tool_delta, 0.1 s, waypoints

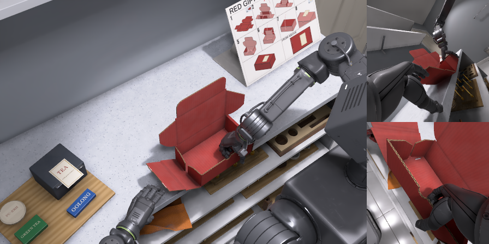R 168 1152 752, 21 96 -16, -78 27 56, 42, tips 13 8 105, 18 61 104, 4 65 103, -11 65 102, -23 67 92. L -71 1118 567, 33 71 62, -34 70 -63, 71, tips 13 3 104, 18 -79 105, 4 -82 105, -11 -82 102, -24 -83 88. Base. Camera 2021, 1 79 61, 100 -1 0

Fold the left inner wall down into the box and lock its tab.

R498501506501500500506t500501500i500510502m500504501r500500500l500500500 L515468517488499497492t499495500i500503500m500505500r500504500l500503501 B500500500
